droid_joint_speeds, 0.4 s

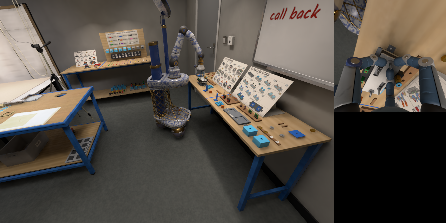R joints -38 17 -26 135 16 30 -23, 366 80 789, 0 1 -100, 93 37 0, 18, tips 0 -17 132, 15 8 132, -15 8 132. Torso joints 430. Base. Camera 429 -1674 1392, -25 81 -53, 97 24 -9

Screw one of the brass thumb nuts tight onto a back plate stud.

[-0.01, -0.02, -0.01, 0.00, -0.02, 0.02, 0.02, 0.84, 0.000, 0.000, 0.000, -0.002, 0.002, 0.000, 0.000, 0.000, 0.000, 0.000, 0.000, 0.000, 0.000]
